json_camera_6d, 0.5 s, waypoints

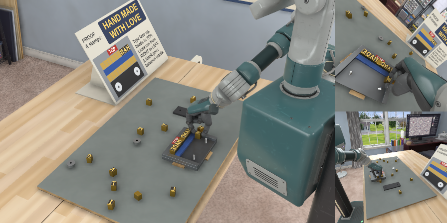R 100 65 1351, 3 81 58, -87 -26 41, 11, tips 15 28 125, 16 63 125, 7 45 65, -10 41 58, -22 41 52. Camera 885, 0 -82 -58
{"arm": {"position": [0.100, 0.065, 1.351], "rotation": [-0.488, 0.517, -0.703, -0.872, -0.264, 0.412], "gripper": 0.011, "thumb": [0.015, 0.028, 0.125], "index": [0.016, 0.063, 0.125], "middle": [0.007, 0.045, 0.065], "ring": [-0.010, 0.041, 0.058], "little": [-0.022, 0.041, 0.052]}}

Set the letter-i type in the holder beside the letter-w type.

{"arm": {"position": [0.101, 0.054, 1.342], "rotation": [-0.488, 0.517, -0.703, -0.872, -0.264, 0.412], "gripper": 0.011, "thumb": [0.015, 0.027, 0.125], "index": [0.015, 0.066, 0.125], "middle": [0.007, 0.044, 0.068], "ring": [-0.010, 0.041, 0.061], "little": [-0.021, 0.040, 0.052]}}
